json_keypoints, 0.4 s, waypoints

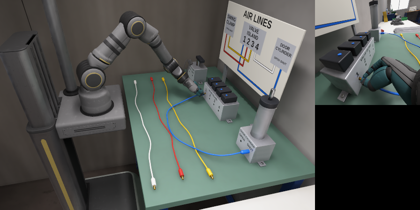R 588 52 48, 76 12 -64, 0 -98 -18, 0, tips 13 32 102, 14 46 104, 5 37 58. Base. Camera 154 -848 655, 17 80 -58, 98 -21 0
{"arm": {"points": [496.7, 38.1, 124.4, 588.0, 62.0, 49.7, 588.1, 42.3, 46.1], "thumb": [13.4, 31.7, 102.2], "index": [13.8, 45.9, 104.1], "middle": [5.3, 36.8, 57.9]}, "base": [0.0, 0.0, 0.000]}

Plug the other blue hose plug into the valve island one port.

{"arm": {"points": [493.8, 39.7, 122.8, 585.1, 64.2, 48.0, 585.1, 43.7, 44.3], "thumb": [13.3, 28.7, 102.2], "index": [13.7, 48.2, 104.1], "middle": [5.3, 36.9, 57.3]}, "base": [0.3, 0.0, 0.000]}
